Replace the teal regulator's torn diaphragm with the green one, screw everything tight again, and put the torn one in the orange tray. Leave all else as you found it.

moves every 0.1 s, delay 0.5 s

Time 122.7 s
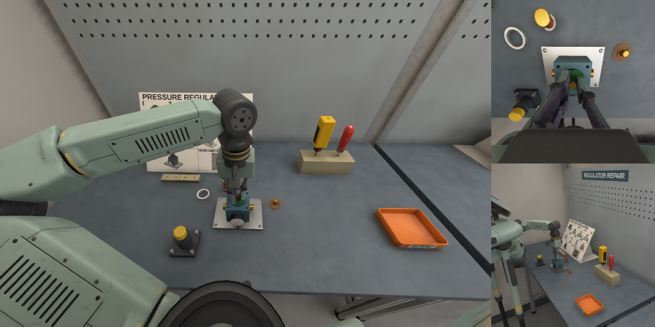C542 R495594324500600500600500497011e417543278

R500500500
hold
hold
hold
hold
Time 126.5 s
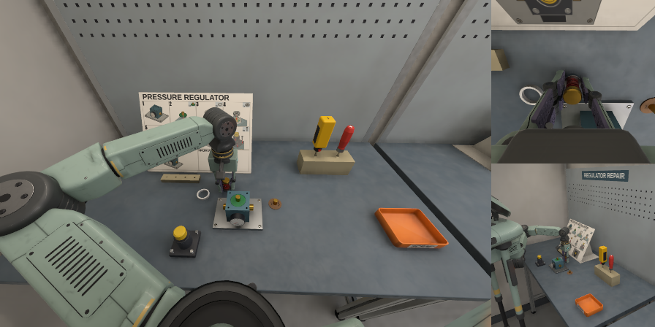C542 R483614349500600500600500497027e417556287

R507455485
R511457476
R515466467e502478486
R518475462
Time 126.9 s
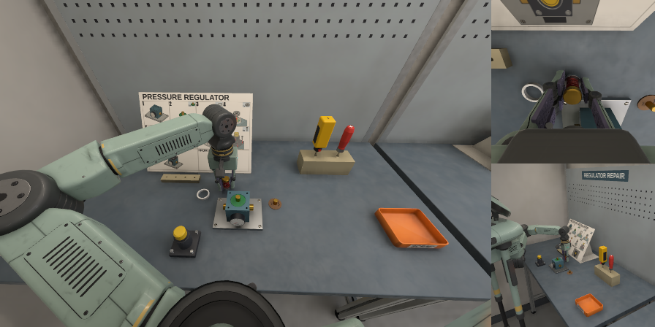C542 R483610348500600501600500497027e417555286

R518482461
R517489464
R511501474
R506510485
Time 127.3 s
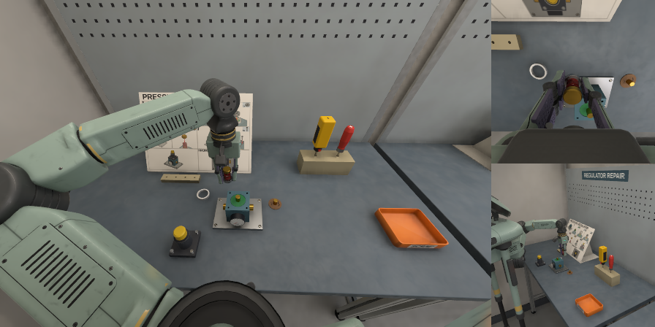C542 R487593341500600501600500497027e418547283

R503510493
hold
hold
R500500500
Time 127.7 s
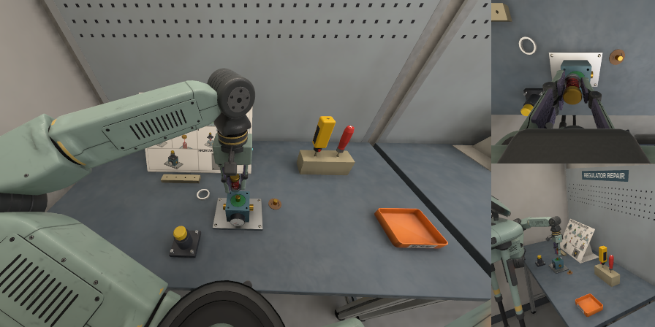C542 R494587326499600501600501497027e419541278

R500501500
R500503500
R500506500
R500508500
R500509500
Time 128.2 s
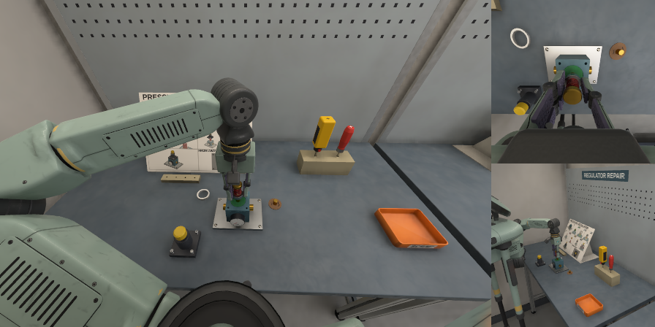C542 R495590323500600500600500497027e418542277

R500510500e500500499
R500510500
R500507500
R500504500
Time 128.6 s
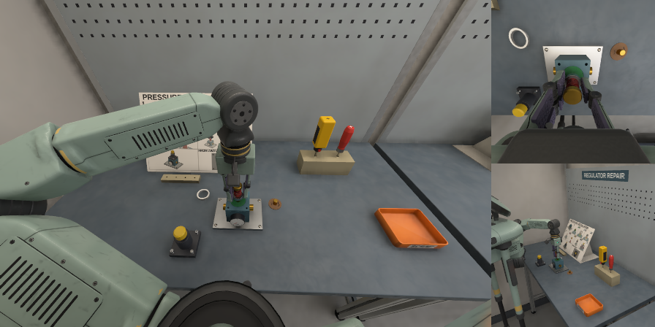C542 R495591323500600500600500497027e418542277

hold
hold
R500501500500500500518
hold
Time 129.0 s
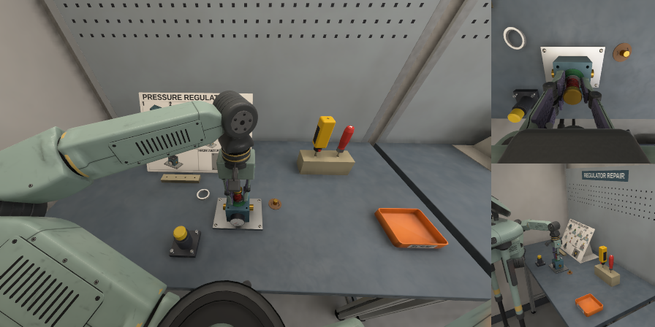C542 R495595323500600500600500497027e417543277

R500500501
hold
hold
hold
hold
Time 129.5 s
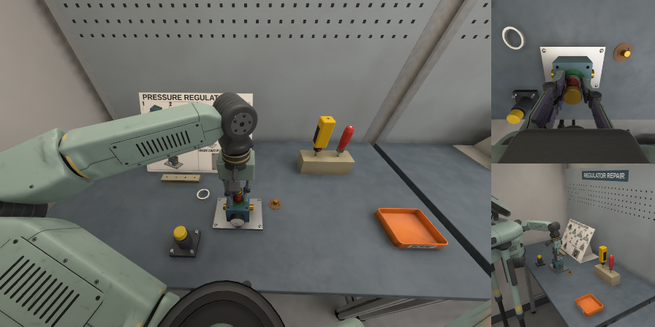C542 R495596323500600500600500497029e417544277

hold
R500488499
R500476499
R500467500
R499465501500500500514
R494471503
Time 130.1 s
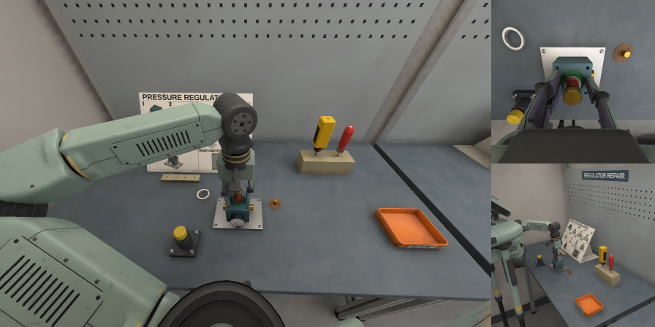C542 R495596324500600500600500497045e417544278

R486480507
R473491516e495504492
R461501523
R454510526
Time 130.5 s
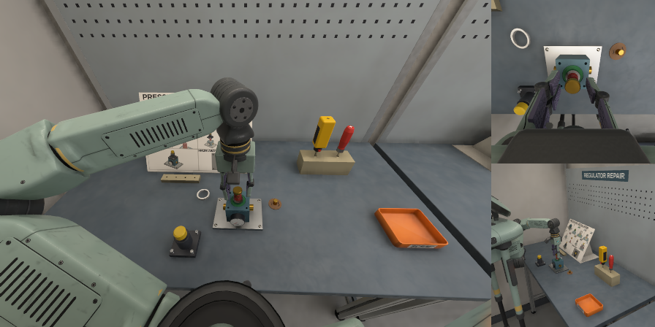C542 R495587323500600501600500497045e418541277

R455517526
R458526524
R463534521
R473544515e491523494
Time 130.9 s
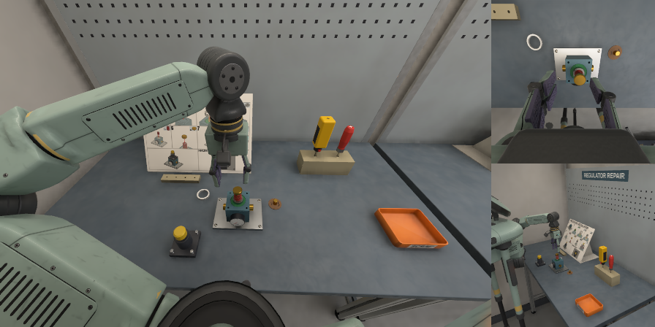C542 R489578327500600501600500497059e418540275

R485550509
R494548504
R498540501
R500522500
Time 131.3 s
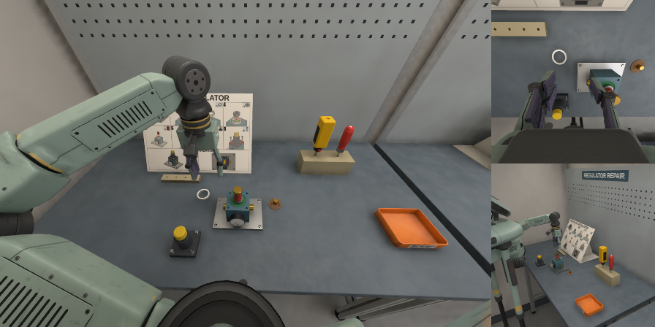C542 R470585337501600500600499497059e413549272

hold
hold
hold
R500507500
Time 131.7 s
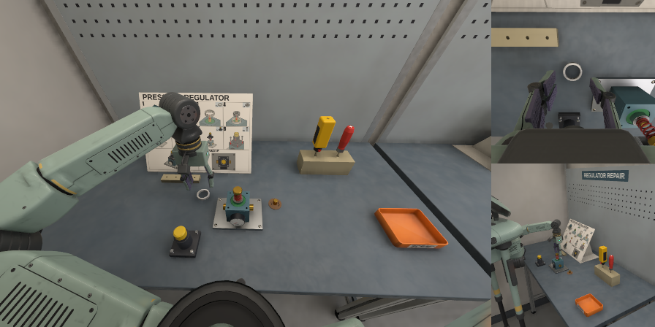C542 R463604342500600500600500497059e410559270

R500512500
R500511500499500500500
R500506500499500500477
R501503500
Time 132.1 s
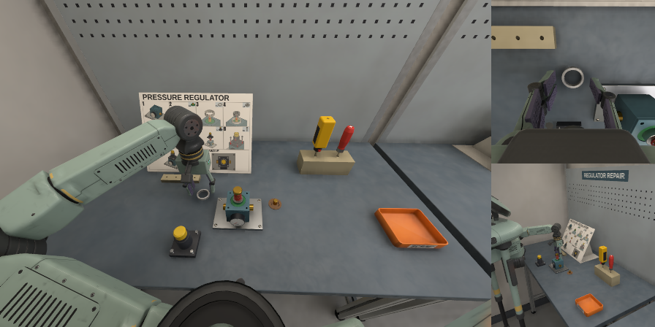C542 R463609342500600501600500497059e409562270

R500502500
R500501500
hold
hold
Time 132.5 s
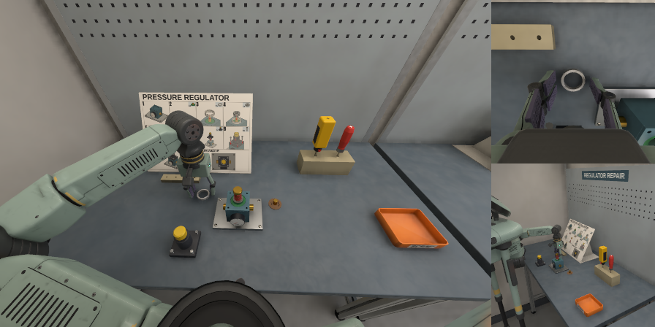C542 R463613342500600500600500497059e409563270

hold
hold
R500495500
R500488500
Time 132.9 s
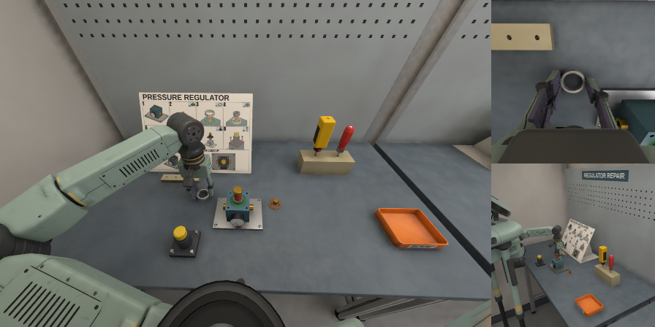C542 R463614342500600500600500497042e409564270

R502474499
R505461497
R512453493
R519453489
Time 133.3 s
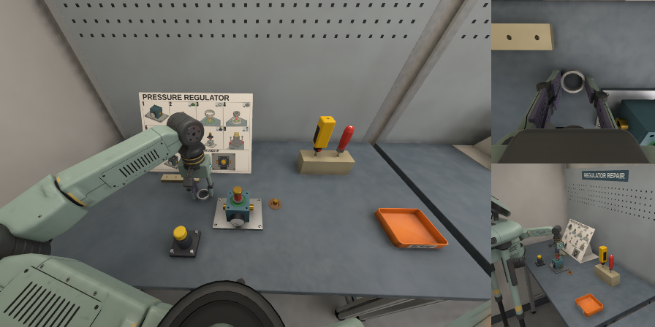C542 R463614342500600500600500497042e409564270

R527459485500500500500
R533465481
R538473478
R541479476e512476507
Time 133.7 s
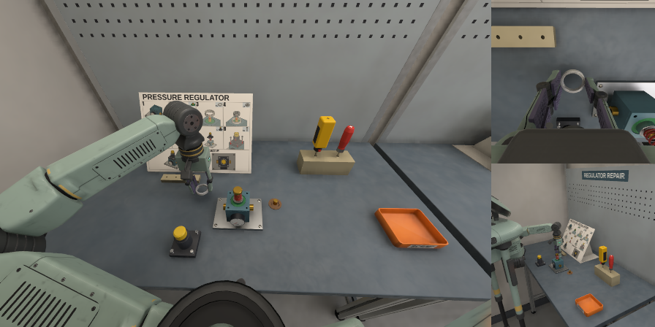C542 R464604341500600500600500497042e410559270

R541484476
R537488478
R527499485
R518510491
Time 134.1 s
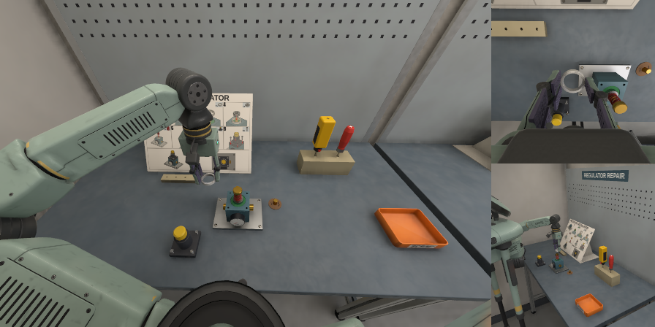C542 R474587335500600501600500497042e413549272

R508518495
R503519498
R500519500
R500519500
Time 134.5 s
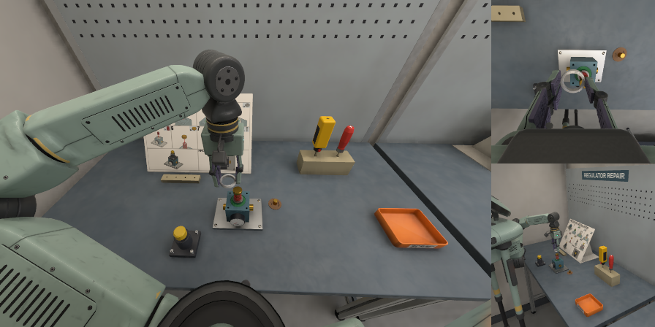C542 R490579326499600500600501497042e418540276

R500517500e498504499
R500515500
R500509500
hold
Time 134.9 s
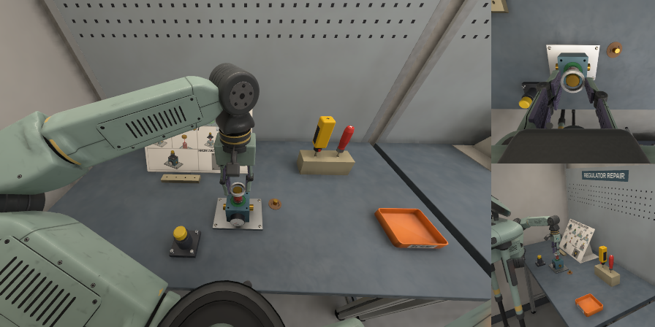C542 R495585323500600500600500497042e419541277

hold
hold
R500501500
R500503501
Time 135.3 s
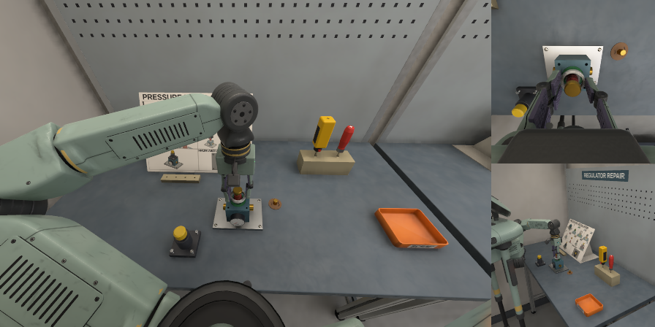C542 R495592323500600500600500497042e418543278

R500506501
R500507500
R500506499
R500504500
R500502500
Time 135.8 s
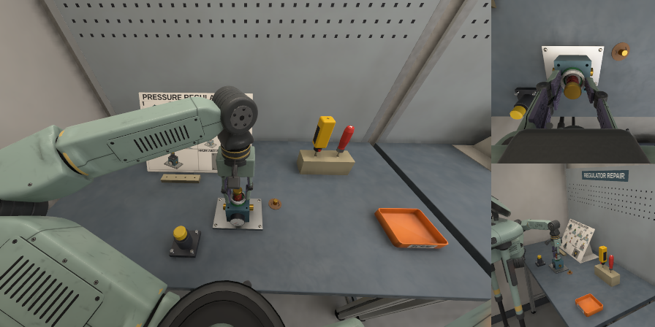C542 R495593323500600500600500497042e417543278

hold
hold
R500500500500500500518
hold
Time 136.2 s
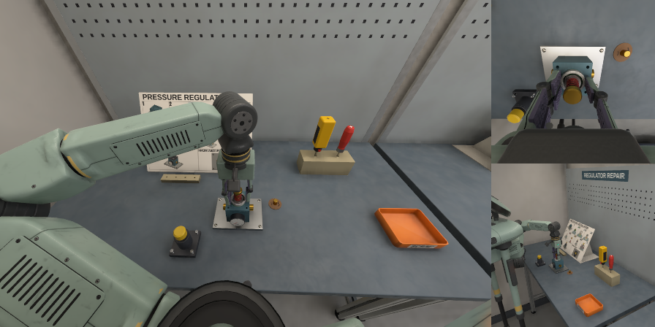C542 R495596323500600500600500497042e417544278

hold
hold
hold
hold
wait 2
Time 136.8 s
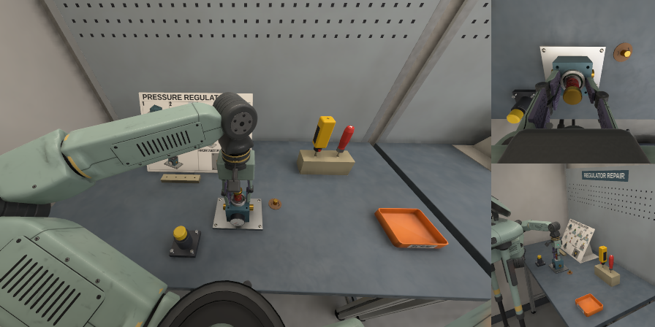C542 R495596323500600500600500497047e417544278

R500488500
R500476500
R500467500
R499466500500500500496
R495470497
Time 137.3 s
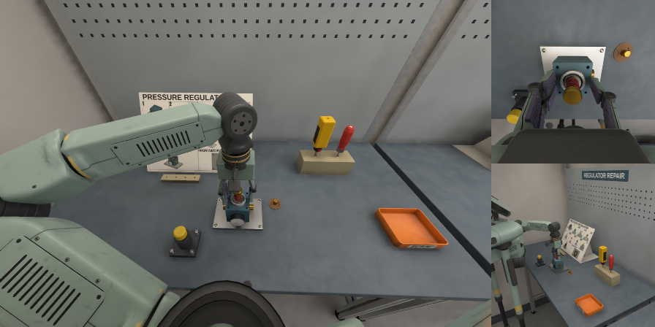C542 R495596323500600500600500497060e417544278

R489480492e498494486
R478491485
R468499479
R461506474
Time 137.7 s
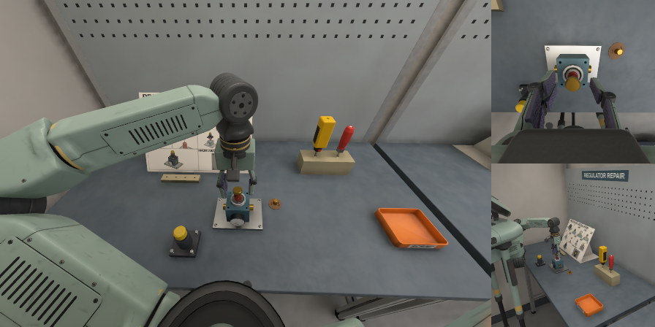C542 R495586323500600500600500497060e418542277

R459510473e483518449
R460513473e489510439
R461515473e495505434
R463517475e498510441
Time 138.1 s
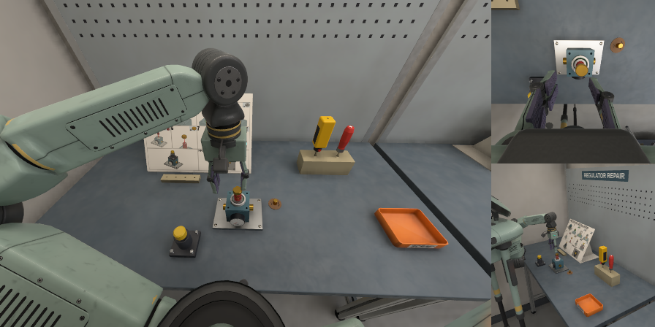C542 R488578319500600500600500497056e417540272

R467519477e503508445
R476521484e504508460
R486520490e502509478
R495513496
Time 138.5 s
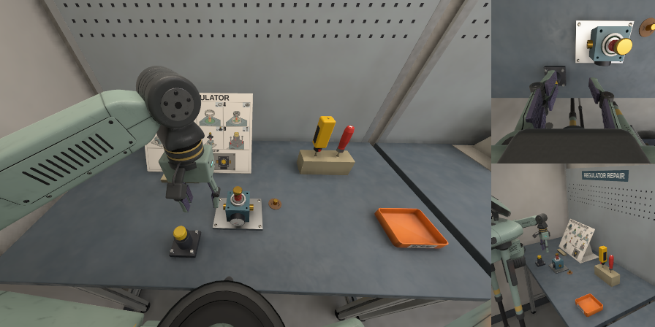C542 R472583308500600501600500497056e409548251

hold
R500500500
hold
hold
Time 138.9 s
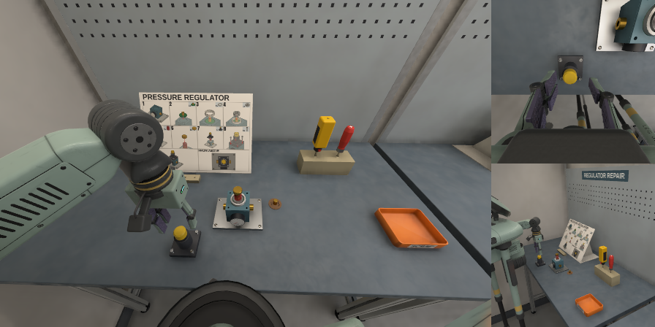C542 R460591300501600500600499497056e410552229

hold
R500513501
R499526501
R500531500
R500528499e499511497
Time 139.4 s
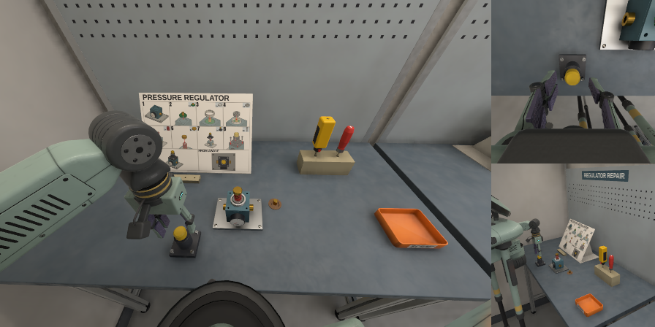C542 R459593299500600500600500497056e410554226

R500518499
R500509500500500500468
R500504500
R500502500
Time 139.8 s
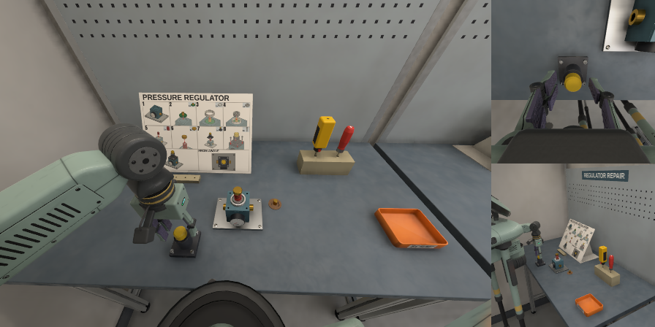C542 R459600299500600500600500497056e409557227

hold
hold
hold
R500492500
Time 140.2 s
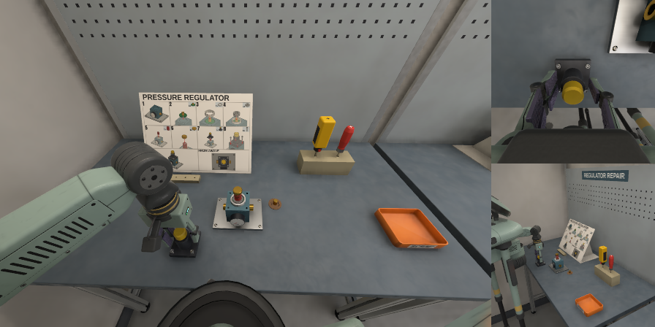C542 R459607299500600500600500497053e408560226

R501482500
R503466502
R506455505
R514450510e507465520
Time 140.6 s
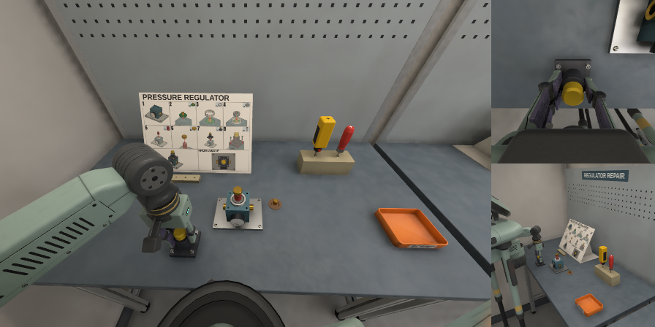C542 R459607299500600500600500497037e408560226

R522453515e509460528
R531461521e511460536
R538468526e513462542
R543475529e513471553
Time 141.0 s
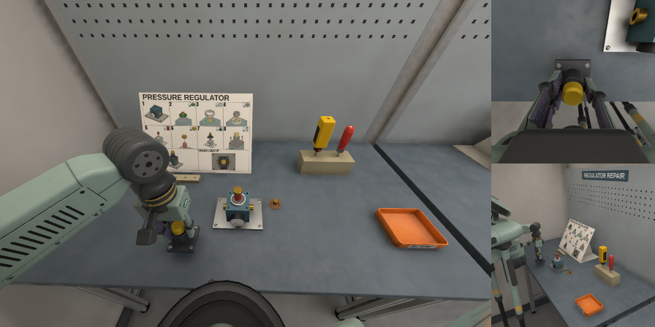C542 R460597300500600500600500497037e409557227

R545480530e512483561
R544485529e512494565
R540488527e514499561
R529498520501501500500e510507547
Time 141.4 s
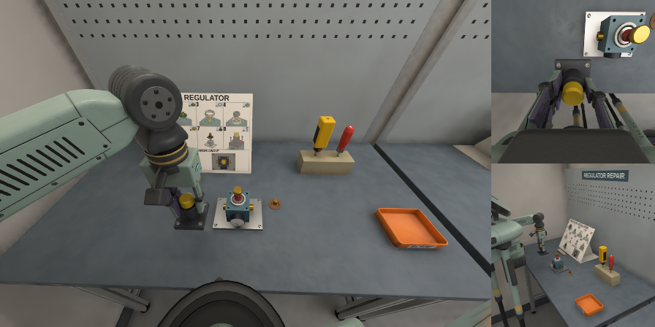C542 R470579307500600500600500497037e412542238

R519509513e505509530
R508517505e499509512
R502519502500500499500e497507503
R500520500
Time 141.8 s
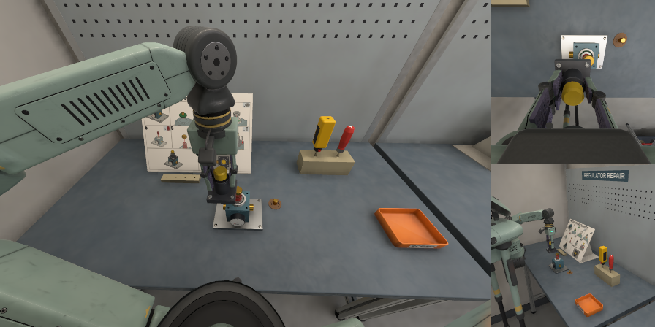C542 R488571319500600499600500497037e418533262

R499519500
R500518499
R500515500
R500509500
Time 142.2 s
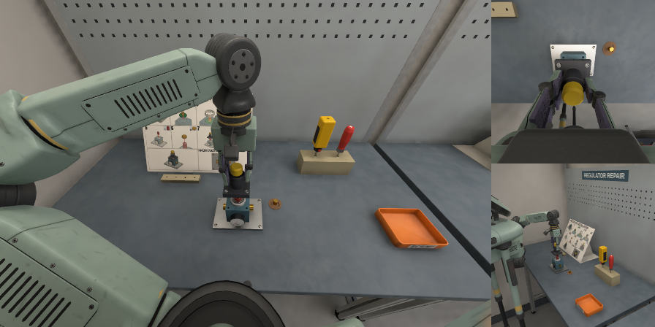C542 R495575323500600500600500496037e421535276

R500503500
hold
hold
hold
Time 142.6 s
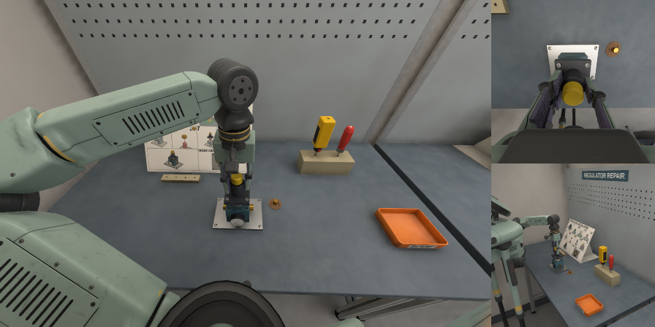C542 R495583323500600500600500496037e419538276

R500501500500499500500
R500504500
R500505500
R500506500
R500506500
R500505500
